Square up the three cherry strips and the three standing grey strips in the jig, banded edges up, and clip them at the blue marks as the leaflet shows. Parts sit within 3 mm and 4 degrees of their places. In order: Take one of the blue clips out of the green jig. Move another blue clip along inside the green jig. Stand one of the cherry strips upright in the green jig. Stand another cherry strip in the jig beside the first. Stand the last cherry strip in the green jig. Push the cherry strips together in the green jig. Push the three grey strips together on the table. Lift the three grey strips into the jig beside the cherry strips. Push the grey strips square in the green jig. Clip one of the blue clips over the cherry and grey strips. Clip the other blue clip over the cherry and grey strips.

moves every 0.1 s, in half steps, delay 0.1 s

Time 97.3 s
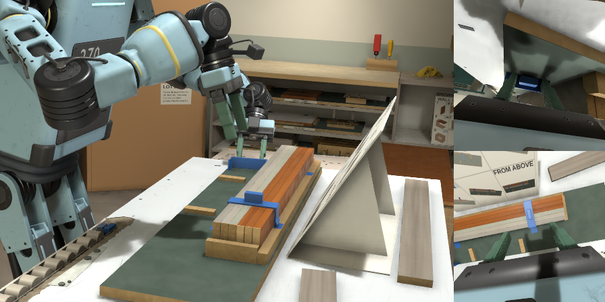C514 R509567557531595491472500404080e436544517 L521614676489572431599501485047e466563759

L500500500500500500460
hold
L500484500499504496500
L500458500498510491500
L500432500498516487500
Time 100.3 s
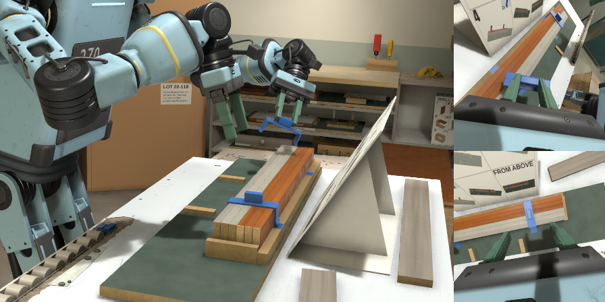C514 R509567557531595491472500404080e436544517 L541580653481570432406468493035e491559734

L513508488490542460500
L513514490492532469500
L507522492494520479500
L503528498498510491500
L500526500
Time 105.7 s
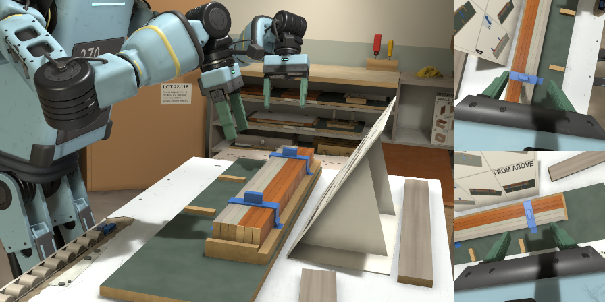C514 R509567557531595491472500404080e436544517 L540570653496589455405510528080e497550734

done
